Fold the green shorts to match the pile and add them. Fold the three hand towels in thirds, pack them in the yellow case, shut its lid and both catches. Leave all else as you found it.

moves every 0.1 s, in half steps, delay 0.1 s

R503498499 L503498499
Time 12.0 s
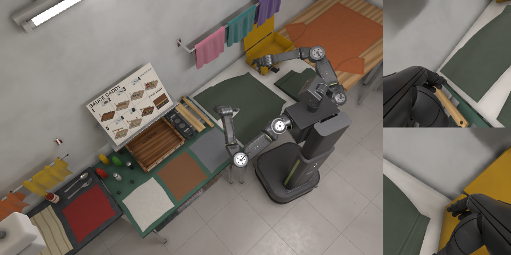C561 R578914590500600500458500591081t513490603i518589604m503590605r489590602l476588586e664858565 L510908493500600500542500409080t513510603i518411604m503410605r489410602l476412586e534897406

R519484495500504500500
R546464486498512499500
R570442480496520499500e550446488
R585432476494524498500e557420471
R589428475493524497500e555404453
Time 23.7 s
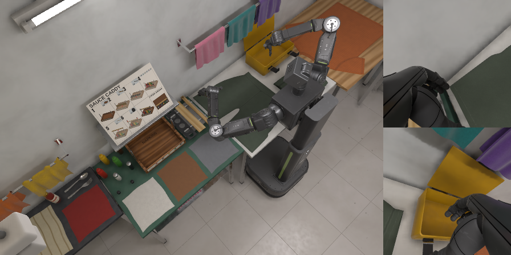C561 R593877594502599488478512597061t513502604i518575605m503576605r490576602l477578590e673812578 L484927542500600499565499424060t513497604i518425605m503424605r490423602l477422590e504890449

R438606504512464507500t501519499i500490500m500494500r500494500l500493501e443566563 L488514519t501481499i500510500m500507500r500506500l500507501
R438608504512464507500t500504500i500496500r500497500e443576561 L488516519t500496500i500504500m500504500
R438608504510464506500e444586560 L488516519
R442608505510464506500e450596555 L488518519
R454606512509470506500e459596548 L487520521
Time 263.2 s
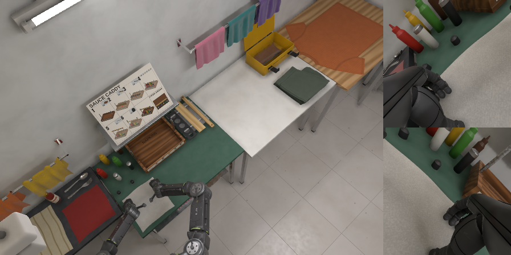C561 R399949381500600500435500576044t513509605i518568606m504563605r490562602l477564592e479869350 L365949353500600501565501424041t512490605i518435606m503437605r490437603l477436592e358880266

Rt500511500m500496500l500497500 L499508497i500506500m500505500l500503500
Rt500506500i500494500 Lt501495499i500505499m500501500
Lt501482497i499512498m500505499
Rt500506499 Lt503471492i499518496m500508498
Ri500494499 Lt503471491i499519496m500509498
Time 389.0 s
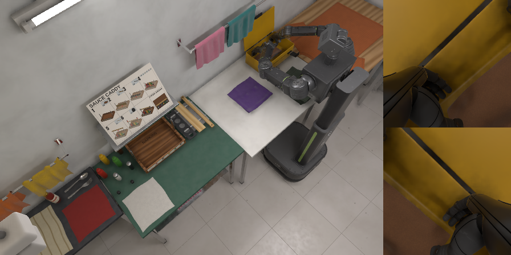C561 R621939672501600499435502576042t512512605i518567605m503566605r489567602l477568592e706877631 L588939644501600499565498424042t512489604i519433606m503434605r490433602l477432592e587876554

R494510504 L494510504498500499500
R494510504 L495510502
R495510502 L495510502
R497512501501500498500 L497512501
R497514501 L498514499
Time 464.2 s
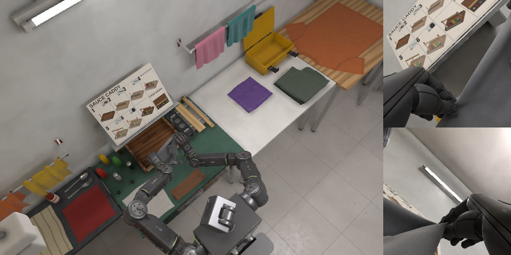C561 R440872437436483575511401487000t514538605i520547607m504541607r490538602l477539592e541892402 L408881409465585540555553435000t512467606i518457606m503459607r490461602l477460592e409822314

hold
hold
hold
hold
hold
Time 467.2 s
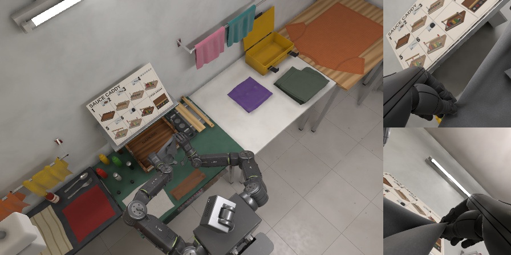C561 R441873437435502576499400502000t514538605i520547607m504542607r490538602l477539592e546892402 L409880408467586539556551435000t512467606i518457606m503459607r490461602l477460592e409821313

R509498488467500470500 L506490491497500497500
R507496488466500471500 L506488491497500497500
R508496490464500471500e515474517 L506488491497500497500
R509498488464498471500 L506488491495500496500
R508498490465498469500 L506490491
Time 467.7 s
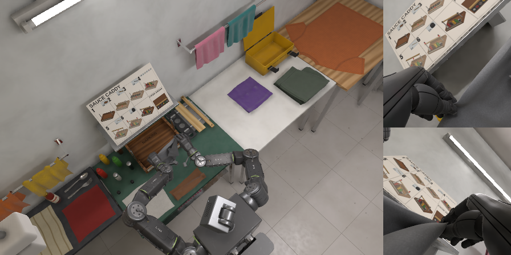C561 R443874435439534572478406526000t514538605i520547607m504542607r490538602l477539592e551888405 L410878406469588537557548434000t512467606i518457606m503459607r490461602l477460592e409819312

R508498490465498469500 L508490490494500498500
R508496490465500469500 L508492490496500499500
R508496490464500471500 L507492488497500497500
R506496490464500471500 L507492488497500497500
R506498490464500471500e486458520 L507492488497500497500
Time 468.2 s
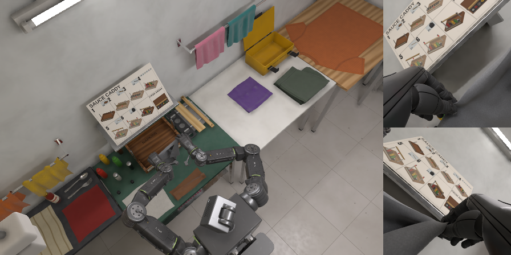C561 R445874433449563559459422548000t514538605i520547607m504542607r490538602l477539592e550882409 L412877404471589534558545432000t512467606i518457606m503459607r490461602l477460592e409817310

R506496491465500469500 L509492488497500497500
R507496492465500469500 L509492488497500497500
R507498492465500469500 L509492488495500496500
R507498492464500471500 L508492490e505488498
R506498491466500471500e475460514 L506492490496500499500
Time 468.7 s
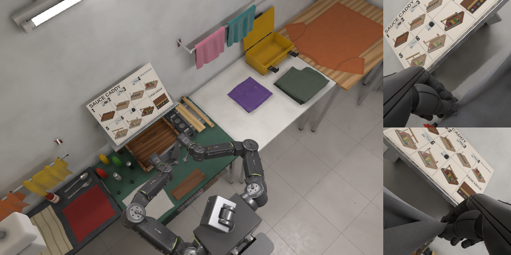C561 R446875432464583542446444563000t514539605i520547607m504542607r490538602l477539592e547875412 L413876403473591532559542431000t512467606i518457606m503459607r490461602l477460592e408816310

R505496493476500480500e482464512 L506494491
L505496493498500499500
L501498496
hold
hold
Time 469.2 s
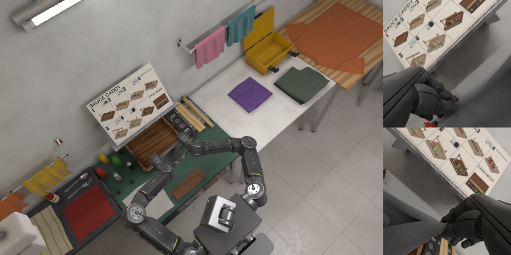C561 R447875430474591531441459570000t514539605i520547607m504542607r490538602l477539592e544869414 L414875402473591531559541431000t512467606i518457606m503459607r490461602l477460592e409814309

hold
hold
hold
hold
hold
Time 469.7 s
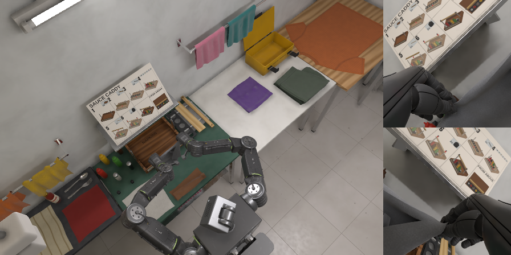C561 R447875430474591531441459570000t514539605i520547607m504542607r490538602l477539592e544869414 L414875402473591531559541431000t512467606i518457606m503459607r490461602l477460592e409814309

hold
hold
hold
R497460501505500504500e503464510 L498460499505500504500
R494418504508500507500e500422517 L494418504509500506500
R486370514e494376521 L488370515509500506500
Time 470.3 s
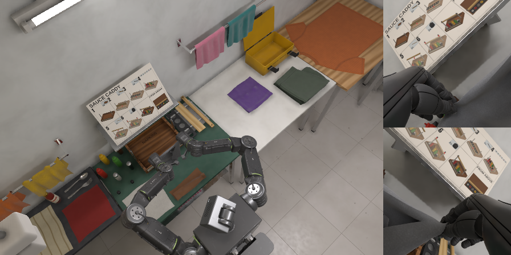C561 R447870431472590533442457569000t514539605i520547607m504542607r490538602l477539592e544864415 L414870403472590532559543431000t512467606i518457606m503459607r490461602l477460592e410812308

R489370513505498504500e496358516 L489372513505500504500e515464484
R521504474504500501500e536416508 L519506473e500498496
R555632438e565500500 L550634434e485546522
R530570469e532500500 L527570465e493518508
R482420525e479448498 L482420525e513472490
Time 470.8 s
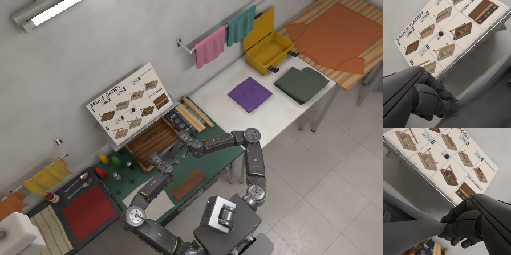C561 R451871427471589536442454567000t514539605i520547607m504542607r490538602l477539592e550851417 L417871398470589534558545432000t512467606i518457606m503459607r490461602l477460592e410811307

R466392536498498499500e470430499 L467390539e517462485
R486478509e489470500 L485476511e504496501
R505562487e508516501 L504560489e490530515
R509582488 L508582490e487540523
R506566496 L506566496e490534520
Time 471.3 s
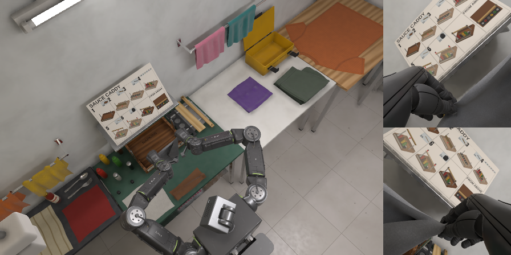C561 R447866430471589535442454567000t513539605i520547607m504542607r490538602l477539592e548845417 L414866402471589534558545432000t512467606i518457606m503459607r490461602l477460592e410810307

R503546499 L503548497e494524515
R501526498 L501526496
hold
hold
hold
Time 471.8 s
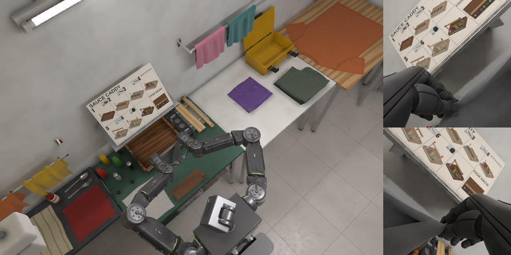C561 R447873430471589535442455567000t513539605i520547607m504542607r490538602l477539592e549848417 L414873402470589534558545432000t512467606i518457606m503459607r490461602l477460592e410813309

hold
hold
hold
hold
R501498496
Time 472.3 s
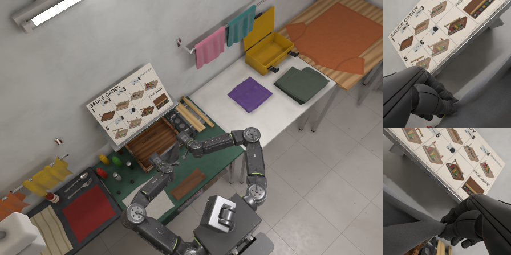C561 R447873431471589535442455567000t513539605i520547607m504542607r490538602l477539592e548848417 L414873402470589534558545432000t512467606i518457606m503459607r490461602l477460592e410813309

hold
hold
hold
hold
hold
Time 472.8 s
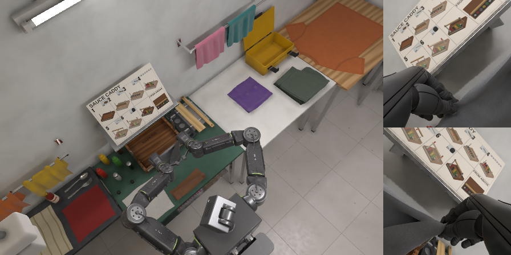C561 R447873431471589535442455567000t513539605i520547607m504542607r490538602l477539592e548848417 L414873402470589534558545432000t512467606i518457606m503459607r490461602l477460592e410813309

hold
hold
hold
hold
hold
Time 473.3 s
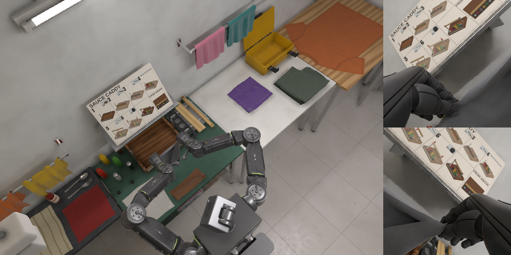C561 R447873431471589535442455567000t513539605i520547607m504542607r490538602l477539592e548848417 L414873402470589534558545432000t512467606i518457606m503459607r490461602l477460592e410813309

hold
hold
hold
hold
hold
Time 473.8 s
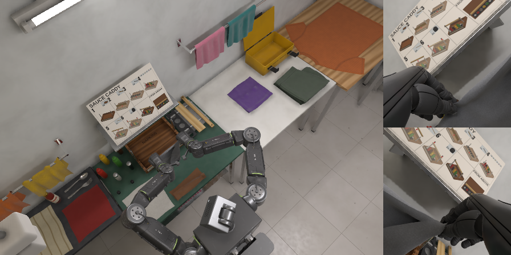C561 R447873430471589535442455567000t513539605i520547607m504542607r490538602l477539592e548848417 L414873402470589534558545432000t512467606i518457606m503459607r490461602l477460592e410813309

hold
hold
hold
hold
hold
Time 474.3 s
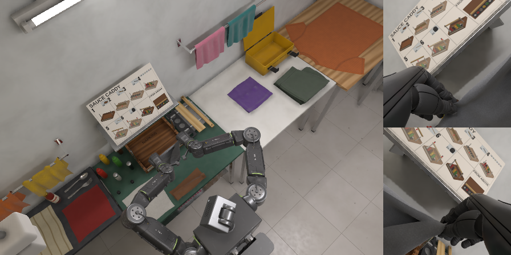C561 R447873430471589535442455567000t513539605i520547607m504542607r490538602l477539592e548848417 L414873402470589534558545432000t512467606i518457606m503459607r490461602l477460592e410813309

hold
hold
hold
hold
hold
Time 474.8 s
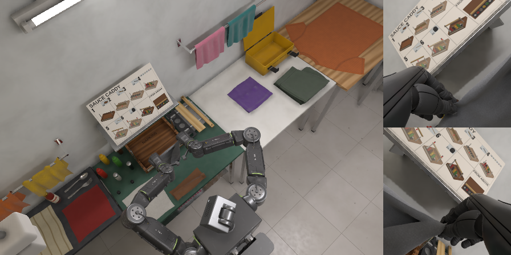C561 R447873430471589535442455567000t513539605i520547607m504542607r490538602l477539592e548848417 L414873402470589534558545432000t512467606i518457606m503459607r490461602l477460592e410813309

hold
hold
hold
hold
hold
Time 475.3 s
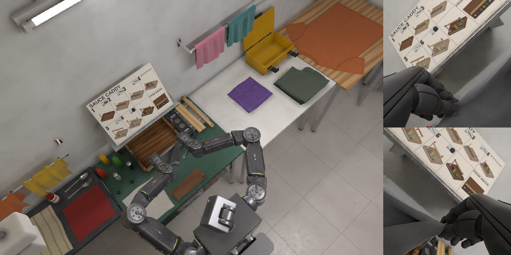C561 R447873431471589535442455567000t513539605i520547607m504542607r490538602l477539592e548848417 L414873402470589534558545432000t512467606i518457606m503459607r490461602l477460592e410813309

hold
hold
hold
hold
hold
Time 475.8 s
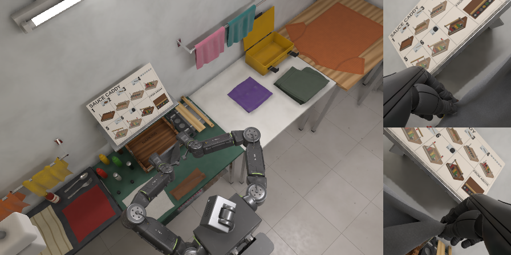C561 R447873430471589535442455567000t513539605i520547607m504542607r490538602l477539592e548848417 L414873402470589534558545432000t512467606i518457606m503459607r490461602l477460592e410813309

hold
hold
hold
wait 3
B499495500
B498487500
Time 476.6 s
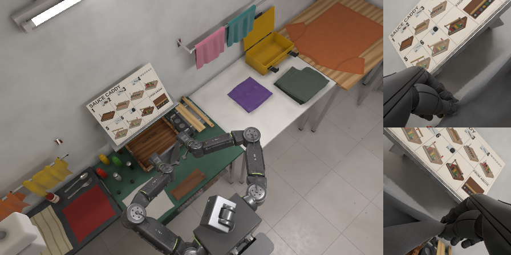C561 R447873431471589535442455567000t513539605i520547607m504542607r490538602l477539592e549848417 L414873402470589534558545432000t512467606i518457606m503459607r490461602l477460592e410813309

B497476500
B496466500
B495456500
B493449500
B492443500
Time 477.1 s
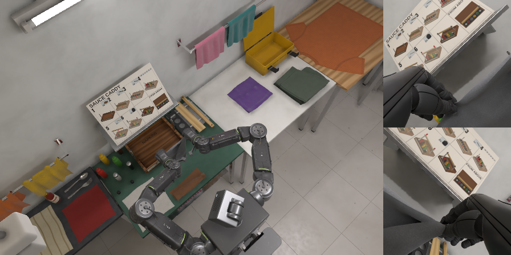C561 R459873438471589535442455567000t513539605i520547607m504542607r490538602l477539592e560848424 L425873409471589534558545432000t512467606i518457606m503459607r490461602l477460592e421813316

B492439499
B492436499
B492436500
B492437500
B492440500
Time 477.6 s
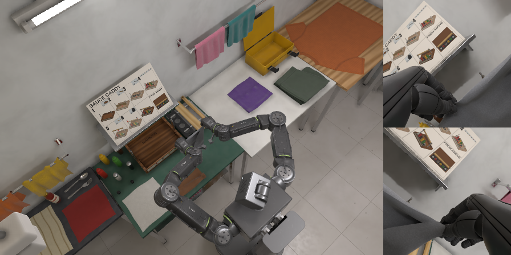C561 R489873457471589535442455567000t513539605i520547607m504542607r490538602l477539592e593848445 L456873429470589534558545432000t512467606i518457606m503459607r490461602l477460592e454813337

B493445500
B494452500
B495459499
B496468499
B497479500
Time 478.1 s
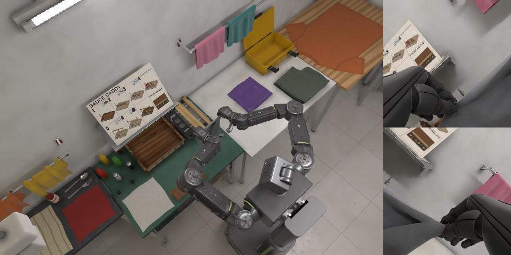C561 R511873472471589535442455568000t513539605i520547607m504542607r490538602l477539592e613848459 L478873443470589534558545432000t512467606i518457606m503459607r490461602l477460592e474813350

B498490500
hold
hold
hold
hold
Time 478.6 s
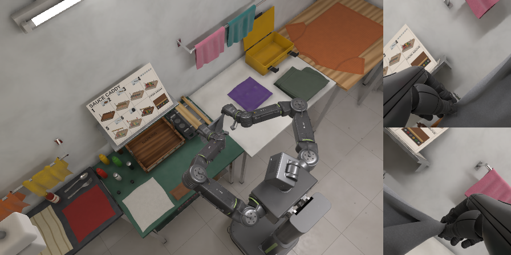C561 R514873473471589535442455567000t513539605i520547607m504542607r490538602l477539592e615848460 L481873445471589534558545432000t512467606i518457606m503459607r490461602l477460592e476813352

hold
hold
hold
hold
hold
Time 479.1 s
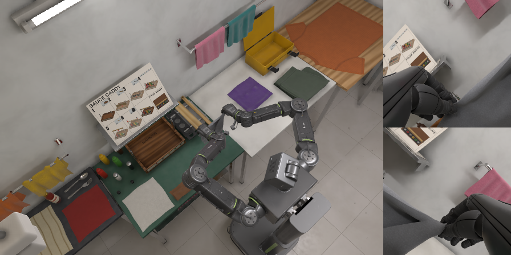C561 R514873474471589535442455568000t513539605i520547607m504542607r490538602l477539592e615848460 L481873445471589534558545432000t512467606i518457606m503459607r490461602l477460592e476813352

hold
hold
hold
hold
hold
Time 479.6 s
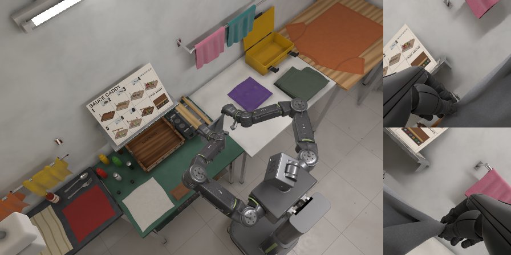C561 R514873474471589535442455568000t513539605i520547607m504542607r490538602l477539592e615848460 L481873445471589534558545432000t512467606i518457606m503459607r490461602l477460592e476813352

hold
hold
hold
hold
hold
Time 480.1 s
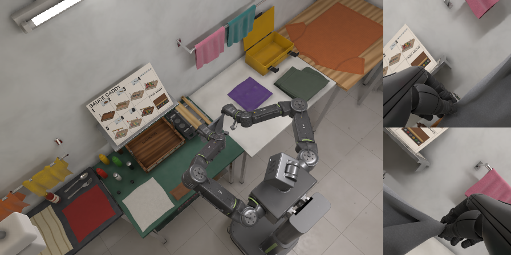C561 R514873474471589535442455568000t513539605i520547607m504542607r490538602l477539592e615848460 L481873445471589534558545432000t512467606i518457606m503459607r490461602l477460592e476813352

hold
hold
hold
hold
hold
